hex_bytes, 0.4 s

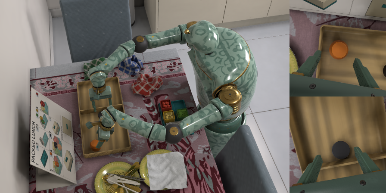R -242 1553 1135, 5 96 -26, -98 0 -19, 72. L -247 1543 937, -37 93 -3, -5 1 100, 73. Base. Camera 1629, -1 79 61, 100 1 0

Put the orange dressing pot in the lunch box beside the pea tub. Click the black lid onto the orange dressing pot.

7A882696580080080057680A8169777E98187F45D9800800800
